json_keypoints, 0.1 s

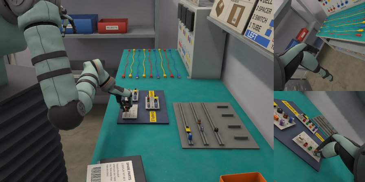R 274 -363 39, 5 -5 -100, 35 -93 6, 0, tips 12 33 105, 14 47 106, 6 37 58. L 554 83 255, 0 0 -100, -100 0 0, 81, tips 13 10 103, 18 -89 104, 3 -89 105. Base. Camera -488 -741 511, 83 36 -42, 39 -92 -2
{"right": {"points": [267.8, -357.4, 158.9, 270.1, -354.0, 38.6, 277.1, -372.7, 39.8], "thumb": [12.5, 32.7, 105.2], "index": [13.7, 47.4, 105.8], "middle": [5.6, 36.7, 58.3]}, "left": {"points": [554.5, 82.3, 375.4, 503.8, 82.5, 255.6, 604.4, 82.6, 255.3], "thumb": [12.7, 10.3, 103.3], "index": [17.8, -89.0, 104.3], "middle": [3.4, -89.5, 105.3]}, "base": [0.0, 0.0, 0.000]}

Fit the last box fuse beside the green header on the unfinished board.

{"right": {"points": [266.1, -354.6, 157.9, 270.1, -352.8, 37.5, 277.1, -372.0, 39.2], "thumb": [13.8, 38.7, 103.2], "index": [14.5, 42.2, 103.8], "middle": [5.6, 36.6, 58.6]}, "left": {"points": [554.4, 82.5, 375.4, 503.9, 82.6, 255.5, 604.5, 82.7, 255.3]}}
